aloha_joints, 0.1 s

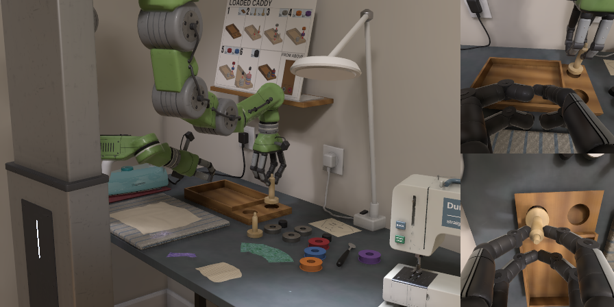R joints -14 11 42 44 139 120 -18, 562 -73 102, 0 0 -100, -99 14 0, 12, tips 19 -14 146, 18 14 146, -18 6 142, -18 -5 143. L joints -49 -32 10 112 110 58 -40, 428 40 129, 89 -8 -44, -9 -100 0, 0, tips 0 0 147, 18 -11 108, -18 -11 108, -18 11 108. Torso joints 751. Base. Camera -906 -1354 665, 69 68 -24, 70 -71 0
[-0.851, -0.563, 0.172, 1.960, 1.914, 1.011, -0.700, 0.00, 0.000, 0.000, 0.147, 0.018, -0.011, 0.108, -0.018, -0.011, 0.108, -0.018, 0.011, 0.108, -0.252, 0.197, 0.730, 0.771, 2.430, 2.094, -0.316, 0.10, 0.019, -0.014, 0.146, 0.018, 0.014, 0.146, -0.018, 0.006, 0.142, -0.018, -0.005, 0.143, 0.751, 0.000, 0.000, 0.000]

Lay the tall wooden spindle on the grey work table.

[-0.852, -0.563, 0.172, 1.961, 1.912, 1.013, -0.699, 0.00, 0.000, 0.001, 0.147, 0.018, -0.011, 0.108, -0.018, -0.012, 0.108, -0.018, 0.012, 0.108, -0.243, 0.165, 0.758, 0.789, 2.418, 2.114, -0.337, 0.00, 0.019, 0.001, 0.139, 0.018, -0.008, 0.136, -0.018, -0.006, 0.137, -0.018, 0.007, 0.137, 0.751, 0.000, 0.000, 0.000]
